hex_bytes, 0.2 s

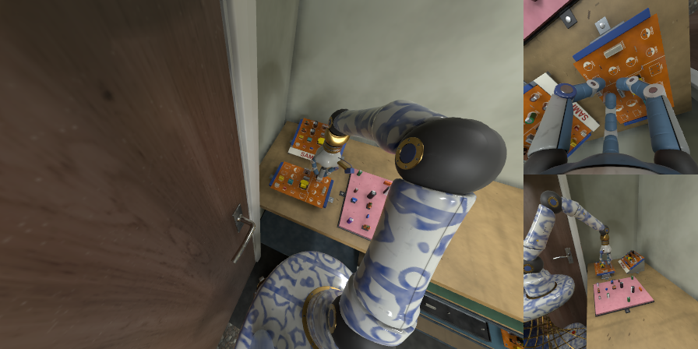R 234 588 427, 0 100 -2, -99 0 -11, 19, tips 0 -18 146, 15 9 146, -15 9 146. Base. Camera 678, 0 81 59, 100 0 0

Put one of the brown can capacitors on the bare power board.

89C53481D7E47E9A8ADD2800800800800800800800800800800800800
